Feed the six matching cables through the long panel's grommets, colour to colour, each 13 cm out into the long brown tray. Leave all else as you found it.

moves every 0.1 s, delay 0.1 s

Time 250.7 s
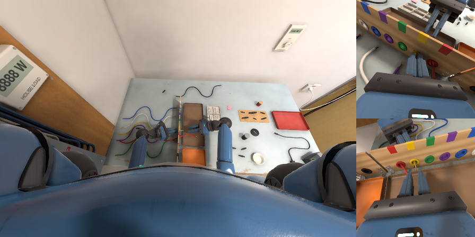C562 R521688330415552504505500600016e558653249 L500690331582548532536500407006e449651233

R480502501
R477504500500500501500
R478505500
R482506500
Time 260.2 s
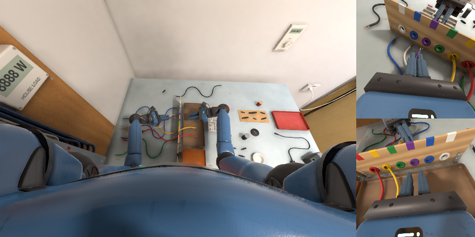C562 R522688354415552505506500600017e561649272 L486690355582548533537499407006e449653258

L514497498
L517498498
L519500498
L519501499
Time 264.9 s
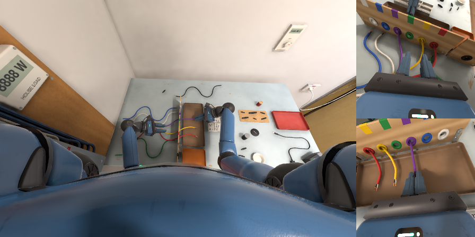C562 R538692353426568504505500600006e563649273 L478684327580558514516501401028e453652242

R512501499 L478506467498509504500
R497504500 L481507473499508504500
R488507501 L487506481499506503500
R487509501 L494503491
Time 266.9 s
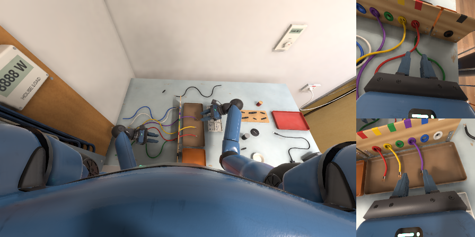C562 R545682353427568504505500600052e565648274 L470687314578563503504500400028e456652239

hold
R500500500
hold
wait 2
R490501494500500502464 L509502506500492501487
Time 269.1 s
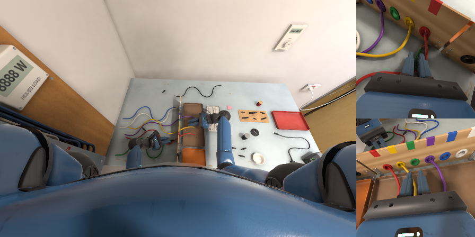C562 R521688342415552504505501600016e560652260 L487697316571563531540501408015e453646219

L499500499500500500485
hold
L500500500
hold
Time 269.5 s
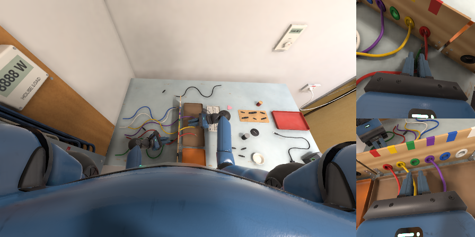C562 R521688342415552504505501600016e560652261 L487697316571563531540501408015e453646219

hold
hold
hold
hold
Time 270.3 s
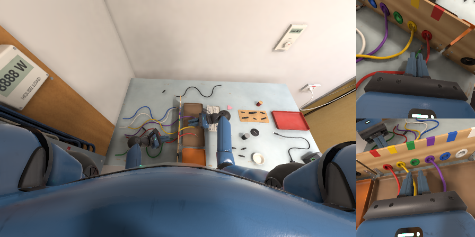C562 R521688342415552504505501600016e560652261 L486693319571563531539500408006e453648223

L500482527501503496500
L500493535501503495500
L499500538502503495500
L499503535502503496500
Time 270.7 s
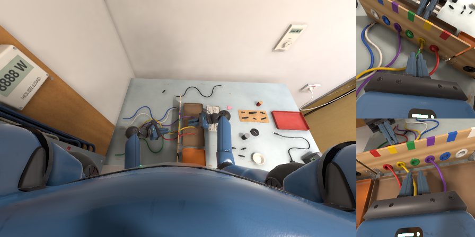C562 R521688342415552504505500600016e560652261 L486687333577557529535500406006e452652239

L499507527
L499509519501501499500
L500506510501500499500
hold
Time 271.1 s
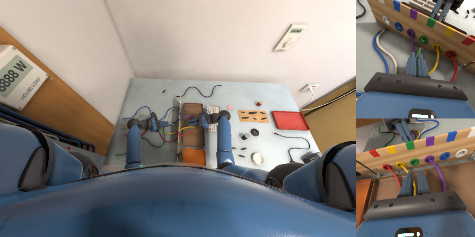C562 R521688342415552504505501600016e560652260 L486690343580554528533500405006e450653248

hold
hold
hold
hold
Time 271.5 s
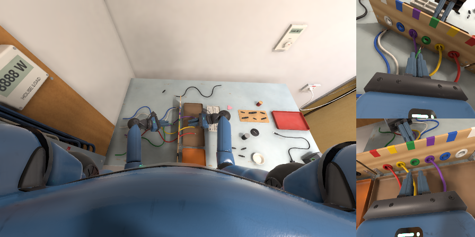C562 R521688342415552504505501600016e560652261 L486690344579554528533500406006e450653248

L507498499
L514497498
L517498498
L518499499
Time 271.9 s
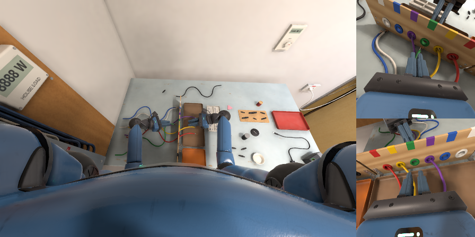C562 R521688342415552504505501600016e560652261 L490690343579554528533500406006e450653247

L518500499
L518500499
L517500499
L515500499
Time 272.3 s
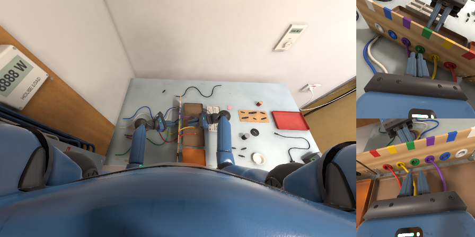C562 R521688342415552504505501600016e560652261 L498690343579554528533500406006e450653247

L509500499
hold
hold
hold
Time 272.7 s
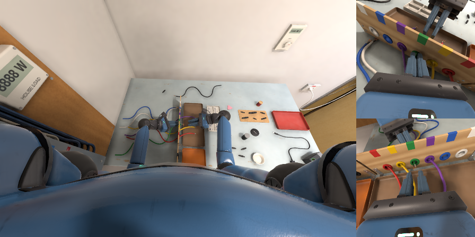C562 R521688342415552504505501600016e560652261 L501690343579554528533500406006e450653247

R490501500
R480503500
R477504500501500500500
R478505500
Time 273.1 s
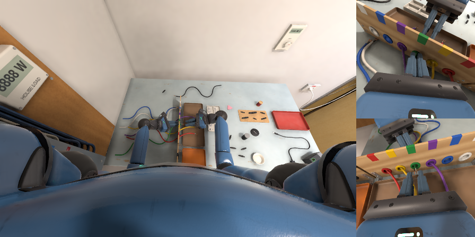C562 R514689342415552504505500600016e559652260 L501690343579554528533500406006e449653247

R482507500
R488508500
R495505500
R499501500
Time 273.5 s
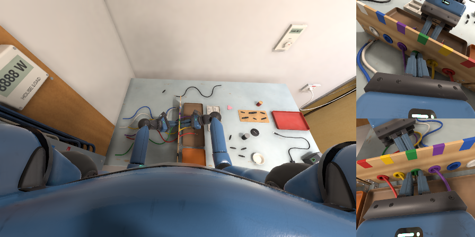C562 R509692342415552504505500600016e558652260 L501690343579554528533500406006e450653246

hold
R500499500500500501484
hold
R500500500
hold
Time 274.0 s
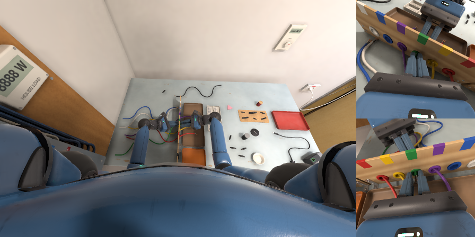C562 R509692342414551504505500600015e558652260 L501690343579554528533500406006e450653247

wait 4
L500499500500500500513
hold
hold
hold
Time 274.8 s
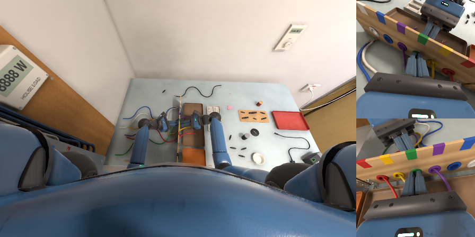C562 R509692342414551504505500600008e558652260 L501690343579554528533500406006e450653247

hold
hold
hold
hold
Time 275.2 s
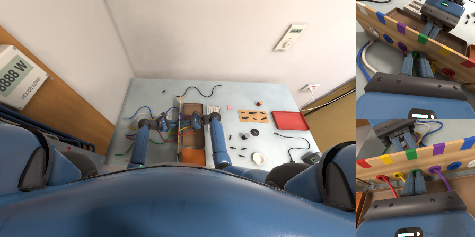C562 R509692342414551504505500600008e558652260 L501690343579554528533500406019e450653247

R505500500500500498500 L495496500
R514500500500500496500 L485487500
R523500500500501495500 L477484508500500500509
R530500500500500494500 L473488523499500501500
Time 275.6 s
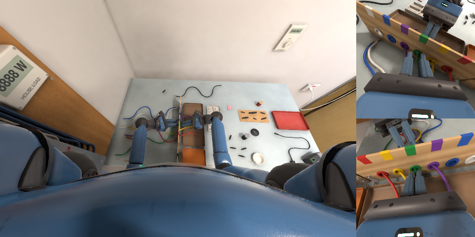C562 R515692342417555505506500600008e558652260 L495685344579554528533500406019e450653248

R535501499499500492500 L472493535
R539501499499500491500 L473497542499500501500
R539501499499500491500 L474501543499500502500
R536501498499500492500 L475503541
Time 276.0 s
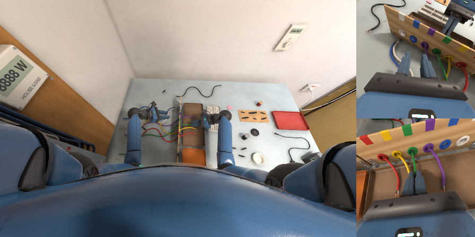C562 R531692341424565505506500600008e560652260 L483684361579556527533499406028e448652266

R530501498500500495500 L478506536500499502500
R524500498 L481508530
R512501499 L487506520
R498503500499499499500 L494503509
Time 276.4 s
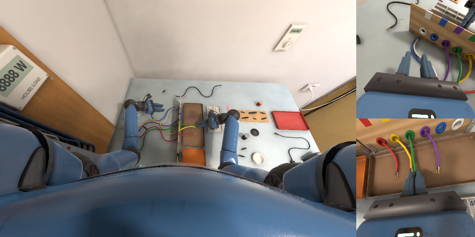C562 R541693341427568505506500600007e562652261 L474687375578557527533500406028e444648280

R489504500
R486504500
R489504500501500500511
hold
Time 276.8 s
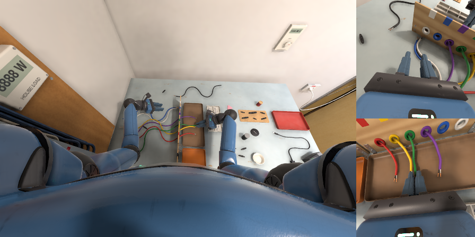C562 R536695341427569504505500600007e561652261 L474687375577557528534500406028e444648281

hold
hold
hold
hold
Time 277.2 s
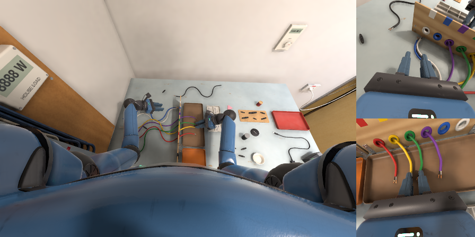C562 R536695341427569504505499600018e561652261 L474687375577557528534500406028e444648281

hold
hold
R502495500
R506487499
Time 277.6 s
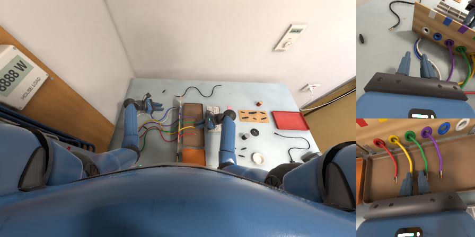C562 R536694341427569504505500600018e561652261 L474687375577557528534500406028e444648281

R510482499500500500533
R514479499
R515480499
R515483499
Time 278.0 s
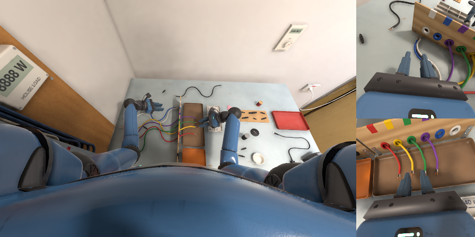C562 R542685341427569504505499600041e562651262 L474687375577557528534500406028e444648281

R511488500
R505494500
hold
hold
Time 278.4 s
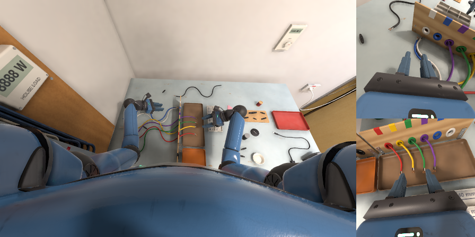C562 R545682341427569504505500600051e563651263 L474687375577557528534500406028e444648281

L513502502500496501500
L526505503500491501500
L533507503500489500500
L533508503500489500500
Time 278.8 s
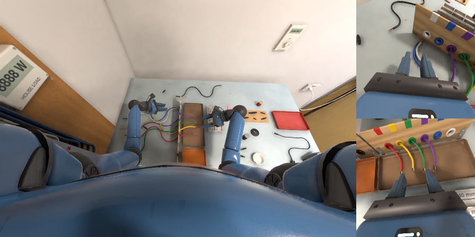C562 R545682341427569504505500600051e563651263 L483689376573558536544500410028e448650276

L526510503500492500500
L517513502
L509514501500499500500
L503511500
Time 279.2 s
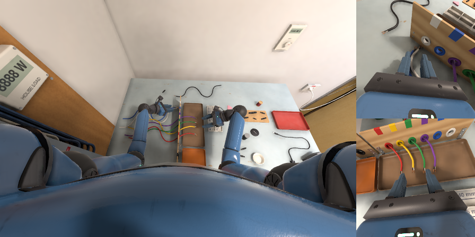C562 R545682341427569504505500600051e563651263 L492695377570558541550500414028e450650274

L501505500
L500501500
L499501502
L497501505
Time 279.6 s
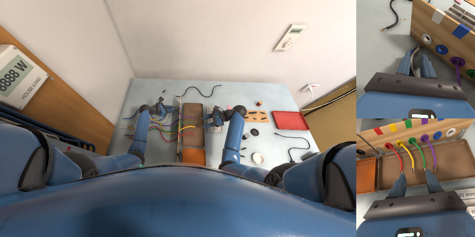C562 R545682341427569504505499600051e563651263 L492696378571558541550500414028e450650275

L496501506
L496501506
L496501506
L496500506
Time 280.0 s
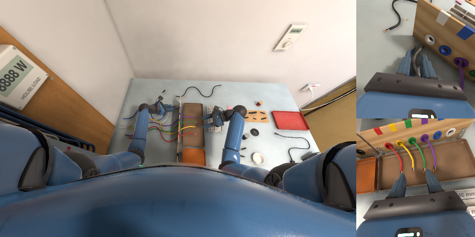C562 R545682341427569504505500600051e563651263 L490696380571558541550500413028e450649277

L496494504
L496488500
L490488494
L483491489
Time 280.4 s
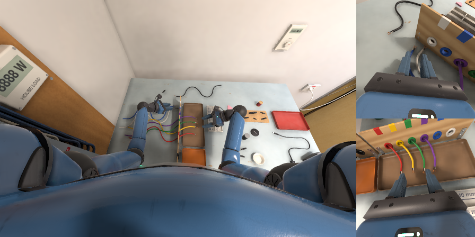C562 R545682340427569504505500600051e563651263 L488692380570558541550500414028e449650276

L481495488
L484498490
L490499495
hold
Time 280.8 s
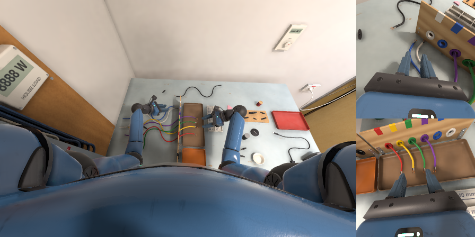C562 R545682341427569504505500600051e563651263 L481691376570558541550500414028e448651273

hold
hold
R492501511500500503465 L507499510500499500490
R483502523500500506500 L514500519501498500500
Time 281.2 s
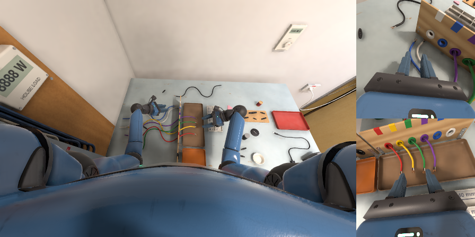C562 R543682343426567504505500600051e563651265 L482691378570558541551500414028e448650274

R478503531500500507500 L514506520500498500500
R475504535500501508500 L511513516500498499500
R472505535501501509500 L507514509
R471506532501500509500 L503513502
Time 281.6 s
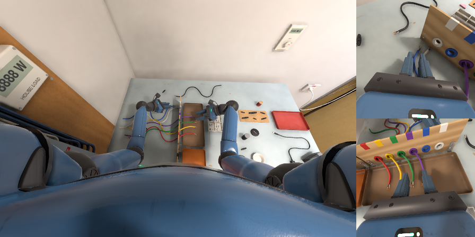C562 R532684357418557504505500600021e564648276 L487695384570557543553500415018e449648280

R473508526501500507500 L501507500
R478508519501501504500
R487505510
hold
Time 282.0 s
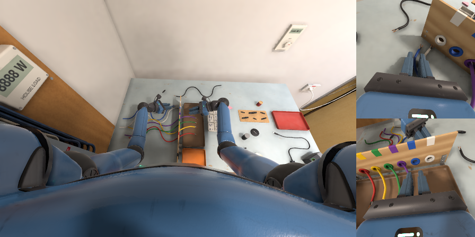C562 R523688366414551504505500600016e563644285 L488697385570557544553500415018e449648280

hold
L500500500500500500482
hold
hold
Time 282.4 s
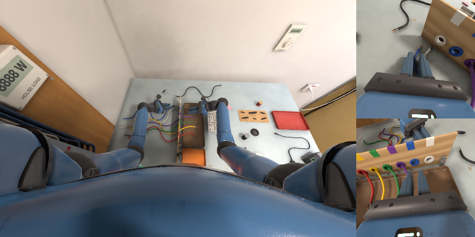C562 R523688366414551505506500600016e563644285 L487697385570557544553500415018e449648281

hold
hold
hold
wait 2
L499490493500501499500
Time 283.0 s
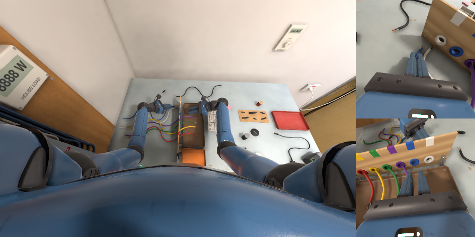C562 R523688366414551505506500600016e563644285 L487697385570557544553500415006e449648281

L499481485501502498500
L498483475503505496500
L498489468503507494500
L498494468503506495500
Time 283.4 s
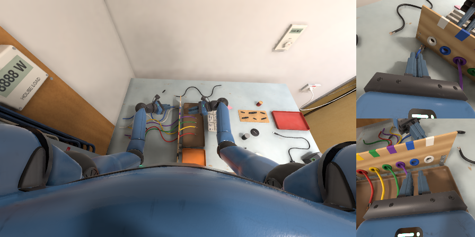C562 R523688366414551505506500600016e563644285 L487691376574553541549500413006e448651272

L498497473502505496500
L499498484
L499500495500501499500
hold
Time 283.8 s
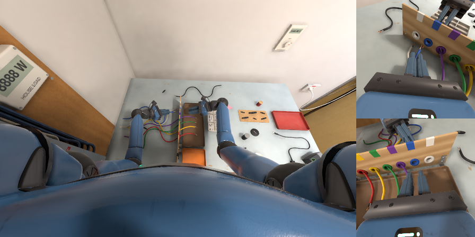C562 R523688366414551505506500600016e563644285 L486690367579548539544500410006e448652266

hold
hold
hold
L507500497
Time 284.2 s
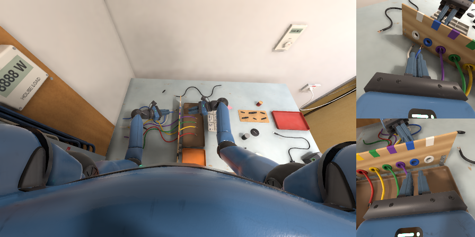C562 R523688366414551505506500600016e563644285 L486690367579548538544500410006e448652266

L514500495
L518500496
L519500498
L519500499
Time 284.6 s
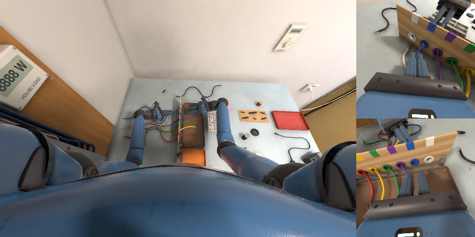C562 R523688366414551505506500600016e563644285 L492690366579548538544500410006e449652264

L519499499
L518499499
L516499500
L509500500
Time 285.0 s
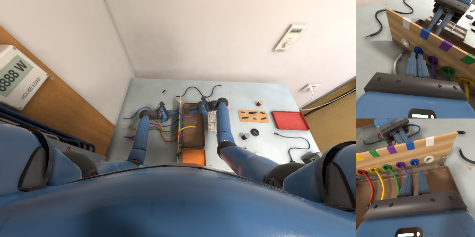C562 R523688366414551505506500600016e563644285 L501690366579548538544500410006e451652264

hold
hold
hold
R490501501
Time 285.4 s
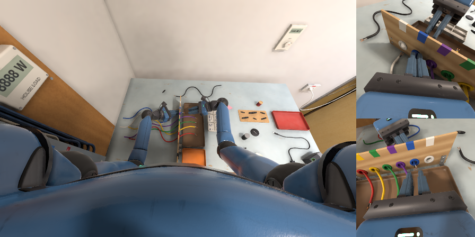C562 R523688366414551505506500600016e563644285 L502690366579548538544500410006e451652264

R481503501
R477504501500499500500
R477504501 L500499500
R482506501
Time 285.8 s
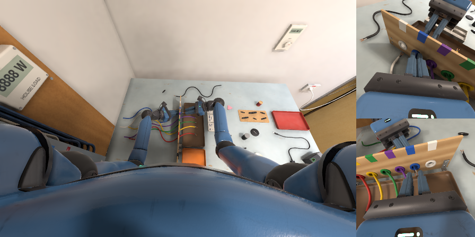C562 R514689367414551504505500600016e560644286 L502690366579548538544500410006e451652264

R489508500
R495505500
hold
hold
